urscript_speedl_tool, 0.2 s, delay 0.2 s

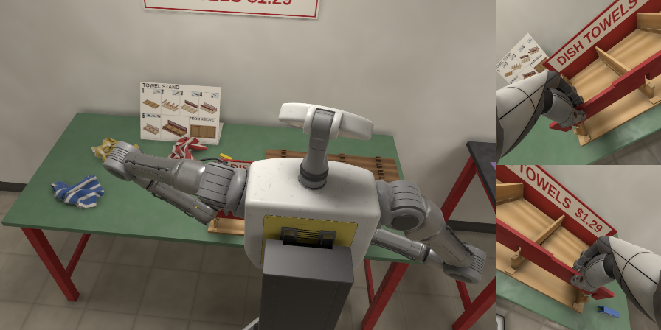R 409 1238 960, 0 100 0, 11 0 99, 3, tips 17 40 135, 25 60 135, 7 60 136, -11 60 131. L -68 1241 1009, -1 100 0, -10 0 -99, 3, tips 17 -40 135, 25 -59 136, 7 -60 135, -11 -59 132. Base. Camera 1363, 1 70 72, 100 -1 0

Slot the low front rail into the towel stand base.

speedl(in_tool([0.003, -0.002, 0.029, 0.00, 0.00, 0.00]), a=5) # right
rq_move(255) # right
set_thumb([0.000, 0.000, 0.000]) # right
set_index([0.000, 0.000, 0.000]) # right
set_middle([0.000, 0.000, 0.000]) # right
set_ring([0.000, 0.000, 0.000]) # right
speedl(in_tool([0.002, 0.001, 0.028, 0.00, 0.00, 0.00]), a=5) # left
rq_move(255) # left
set_thumb([0.000, 0.000, 0.000]) # left
set_index([0.000, 0.000, 0.000]) # left
set_middle([0.000, 0.000, 0.000]) # left
set_ring([0.000, 0.000, 0.000]) # left
set_base([0.000, 0.000, 0.00])
